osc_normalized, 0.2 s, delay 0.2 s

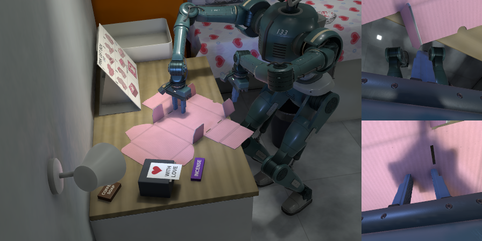R 524 -121 15, 2 0 -100, 32 -95 0, 36. L 312 4 52, 12 -9 -99, -21 -98 7, 0. Base. Camera 1228 1227 1102, -37 -71 -60, -86 51 -7

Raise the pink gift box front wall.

[0.000, 0.000, 0.000, 0.000, 0.000, 0.000, 0.35, 0.027, -0.031, -0.019, 0.131, -0.089, -0.378, 0.30, 0.000, 0.000, 0.000]
